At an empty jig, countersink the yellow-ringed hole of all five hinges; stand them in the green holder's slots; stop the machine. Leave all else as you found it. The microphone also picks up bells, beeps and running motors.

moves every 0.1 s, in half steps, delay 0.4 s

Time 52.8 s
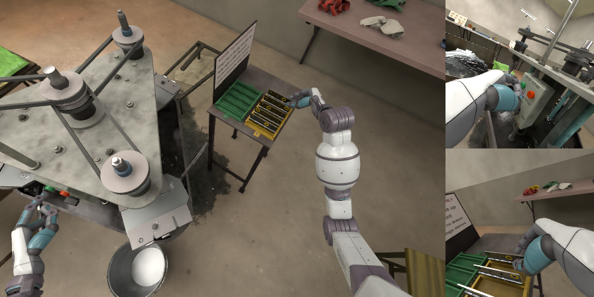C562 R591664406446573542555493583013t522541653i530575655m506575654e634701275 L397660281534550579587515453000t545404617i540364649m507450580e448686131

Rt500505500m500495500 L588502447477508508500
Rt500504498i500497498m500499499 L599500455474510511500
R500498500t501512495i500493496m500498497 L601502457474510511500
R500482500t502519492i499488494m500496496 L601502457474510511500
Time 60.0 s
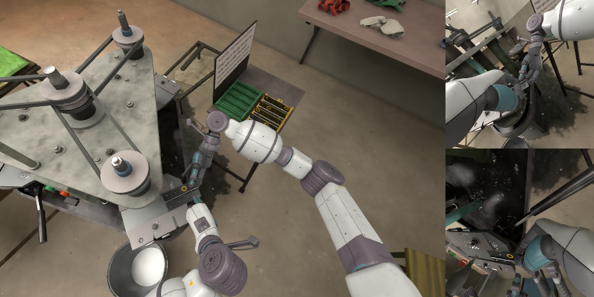C562 R487682314470499405500600499000t521550653i529566654m506567654e607668315 L500675282492599513551515415000t545404617i540364649m507450580e439652172

hold
hold
hold
hold
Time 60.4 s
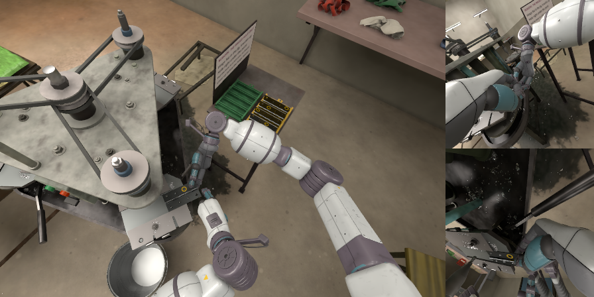C562 R487683313472499404500600499000t522549653i529566654m506567654e605668315 L505677286490598518547521414000t545404617i540364649m507450580e441653175

hold
hold
hold
hold
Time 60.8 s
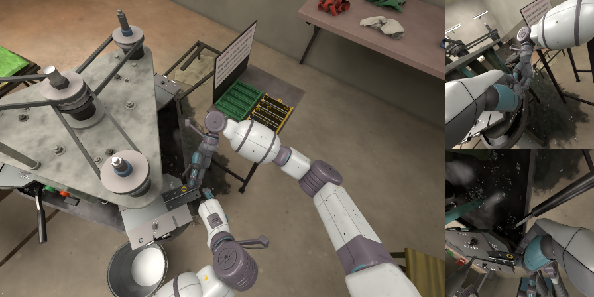C562 R487683313472499404500600499000t522550653i530566654m506567654e605668316 L505677286490598518547521414000t545404617i540364649m507450580e440654174

hold
hold
hold
hold
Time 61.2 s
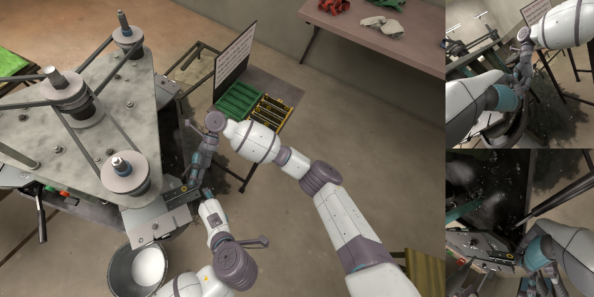C562 R487683313472499404500600499000t522550653i530566654m506567654e605668316 L505677286490598519547521414000t545404617i540364649m507450580e440654174

Rt503517494 L499500501
Rt501508497i500494498m500498499 L497504506
Rt500499500i500501500m500501500 L494508508
L494510511
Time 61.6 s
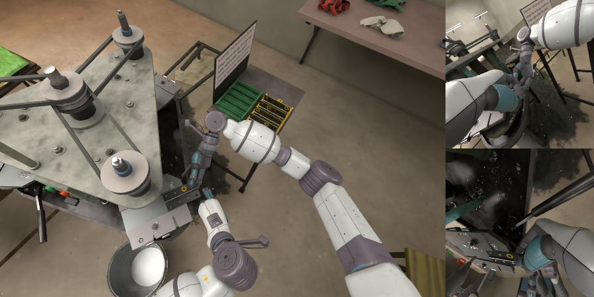C562 R487683313472499404500600499000t522550653i530566654m506567654e605668316 L505677286490598519547521414000t545404617i540364649m507450580e440654174

Ri500501500m500501500 L493510513
Rt500500499i500501500m500501500 L493510513
Rt500499500i500501500m500502500 L494510511
Rt500495500i500505500m500506500 L494510511
